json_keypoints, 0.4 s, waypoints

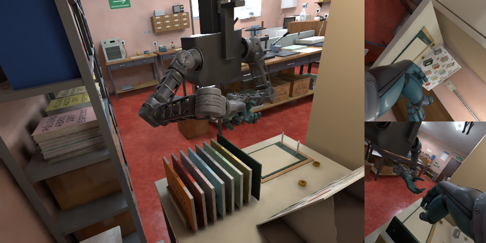R 454 -314 207, -12 30 -95, -17 93 32, 14, tips 15 32 124, 24 61 125, 6 61 125, -10 40 66. L 388 -114 183, 72 -32 61, -59 16 79, 39, tips 15 -20 124, 21 -74 126, 4 -74 125, -12 -75 122. Base. Camera 918 -785 569, -78 43 -45, 54 83 -12
{"right": {"points": [468.5, -350.3, 320.3, 456.8, -329.8, 201.4, 451.1, -297.9, 212.4], "thumb": [14.7, 32.2, 124.2], "index": [24.0, 61.4, 125.2], "middle": [6.0, 61.3, 125.5], "ring": [-10.2, 40.1, 66.5]}, "left": {"points": [301.0, -75.3, 109.3, 370.3, -109.2, 205.9, 405.5, -118.7, 159.2], "thumb": [14.7, -19.8, 124.2], "index": [21.0, -74.1, 125.6], "middle": [4.1, -74.1, 124.8], "ring": [-12.4, -75.0, 121.7]}, "base": [0.0, 0.0, 0.000]}

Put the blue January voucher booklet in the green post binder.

{"right": {"points": [492.6, -493.9, 310.0, 491.4, -482.5, 189.3, 494.0, -449.1, 197.3], "thumb": [14.7, 32.0, 124.3], "index": [24.0, 61.6, 125.3], "middle": [6.0, 61.4, 125.6]}, "left": {"points": [300.5, -76.0, 109.2, 369.7, -109.9, 205.8, 404.9, -119.5, 159.1], "thumb": [14.7, -19.6, 124.2], "index": [20.9, -74.2, 125.6], "middle": [4.1, -74.2, 124.9], "ring": [-12.5, -74.9, 121.7]}}
